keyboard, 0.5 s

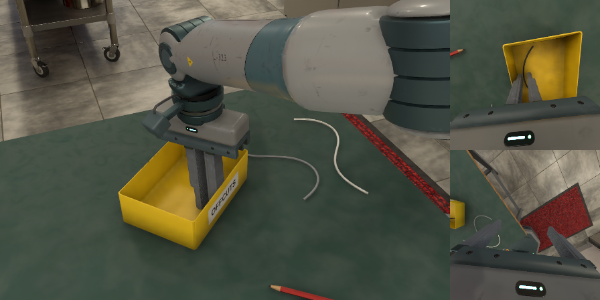R 33 335 987, 0 100 0, 34 0 94, 128. L -26 545 560, 6 100 -3, -89 6 46, 13. Camera 1360, 0 62 78, 100 0 0

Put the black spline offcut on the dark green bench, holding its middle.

L> r1 s1 x13
